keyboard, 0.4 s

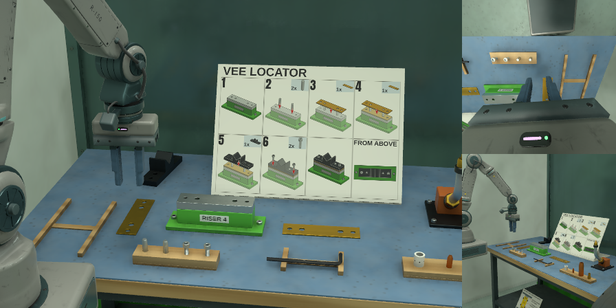R -195 555 1180, 0 100 0, -100 0 7, 28. Base. Camera 716, 0 40 92, 100 1 0

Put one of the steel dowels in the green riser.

> d21 f72 s22
